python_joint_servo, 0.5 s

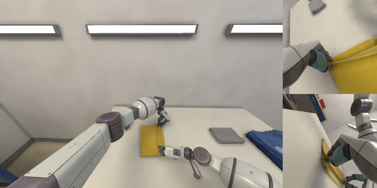R joints 30 60 -47 114 111 -18 -100, 555 -147 837, 57 34 -75, -1 92 40, 0, tips 22 48 153, 30 65 155, 6 60 153. L joints 85 -4 -82 42 81 -68 -47, 792 -174 837, 0 34 -94, -2 94 34, 0, tips 21 -46 154, 30 -63 155, 6 -60 154. Torso joints 525. Base. Head 0 30. Camera 172 1 1525, 87 0 -50, 0 -100 0
right.servo_j([0.530, 1.045, -0.828, 1.984, 1.932, -0.316, -1.740])
right.gripper.move(0.000)
right.move_thumb(0.022, 0.048, 0.153)
right.move_index(0.030, 0.065, 0.155)
right.move_middle(0.006, 0.060, 0.153)
left.servo_j([1.486, -0.062, -1.424, 0.732, 1.414, -1.192, -0.815])
left.gripper.move(0.000)
left.move_thumb(0.021, -0.046, 0.154)
left.move_index(0.030, -0.063, 0.155)
left.move_middle(0.006, -0.060, 0.154)
torso.move(0.525)
base.move(0.000, 0.000, 0.000)
head.move(0.001, 0.522)

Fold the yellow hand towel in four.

right.servo_j([0.477, 0.986, -0.706, 1.899, 2.145, -0.524, -1.855])
right.move_thumb(0.026, 0.085, 0.136)
right.move_index(0.028, 0.037, 0.142)
right.move_middle(0.007, 0.051, 0.148)
left.servo_j([1.513, -0.150, -1.469, 0.610, 1.375, -1.256, -0.814])
left.move_thumb(0.026, -0.086, 0.136)
left.move_index(0.028, -0.036, 0.143)
left.move_middle(0.007, -0.049, 0.148)
head.move(0.001, 0.524)
